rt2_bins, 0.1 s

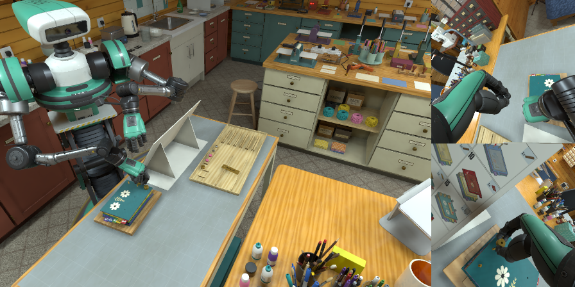R 416 88 96, 1 -1 -100, 59 81 -1, 12, tips 15 32 124, 24 58 125, 7 61 125, -10 43 56, -22 42 51. L 463 85 311, -5 6 -100, -93 35 7, 0, tips 15 -42 124, 24 -50 125, 7 -51 125, -10 -41 61, -21 -40 55. Base. Camera 1310 -133 977, -65 45 -61, 57 82 1

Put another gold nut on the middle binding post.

0 124 125 126 128 128 128 255 128 128 128 128 128 128 128 128 128 128 128 128 128 128 128 128 128 128 128 128 128 255 128 128 128 128 128 128 128 128 128 128 128 128 128 128 128 128 128 128
